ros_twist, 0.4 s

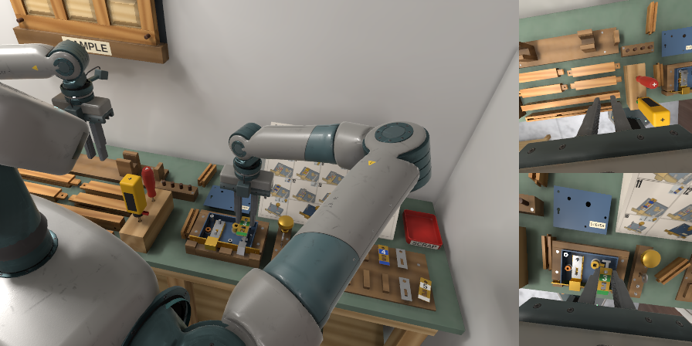R 535 -20 98, -1 -1 -100, 28 -96 1, 27. L 426 386 231, -1 0 -100, 28 -96 0, 24. Base. Camera -41 -332 805, 69 34 -64, 47 -88 5

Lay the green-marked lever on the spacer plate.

right_twist: {linear: {x: -0.027, y: 0.138, z: -0.044}, angular: {x: 0.00, y: 0.00, z: 0.00}}
right_gripper: {position: 0.023}
left_twist: {linear: {x: 0.000, y: 0.000, z: 0.000}, angular: {x: 0.00, y: 0.00, z: 0.00}}
left_gripper: {position: 0.024}
cmd_vel: {linear: {x: 0.000, y: 0.000}, angular: {z: 0.000}}
